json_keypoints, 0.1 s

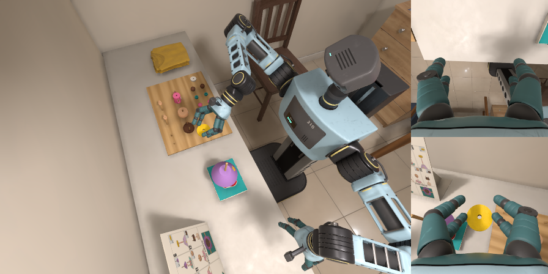R 511 -113 287, 80 18 -58, 23 -97 1, 47, tips 19 -31 131, 19 31 131, -19 31 131, -19 -31 131. L 377 362 211, 0 0 -100, 0 -100 0, 112, tips 19 66 131, 19 -66 131, -19 -66 131, -19 66 131. Base. Camera 635 244 945, -16 -43 -89, -92 39 -2
{"right": {"points": [415.6, -135.2, 355.9, 503.6, -81.0, 286.4, 518.8, -145.8, 287.0], "thumb": [18.6, -31.4, 131.2], "index": [18.6, 31.4, 130.6], "middle": [-18.6, 31.3, 131.2], "ring": [-18.6, -31.4, 130.9]}, "left": {"points": [377.3, 361.3, 330.7, 377.1, 295.7, 210.6, 377.1, 427.4, 210.8], "thumb": [18.6, 66.1, 131.0], "index": [18.6, -66.1, 131.0], "middle": [-18.6, -66.1, 131.0], "ring": [-18.6, 66.1, 131.0]}, "base": [0.0, 0.0, 0.000]}

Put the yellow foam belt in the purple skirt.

{"right": {"points": [418.6, -68.1, 365.1, 506.6, -12.9, 296.3, 522.2, -77.9, 296.6], "thumb": [18.6, -31.4, 130.8], "index": [18.6, 31.8, 130.7], "middle": [-18.6, 30.3, 130.2], "ring": [-18.6, -29.9, 131.0]}, "left": {"points": [377.3, 361.7, 330.7, 377.0, 295.9, 210.6, 377.0, 427.6, 210.7]}, "base": [-0.1, 0.0, 0.000]}
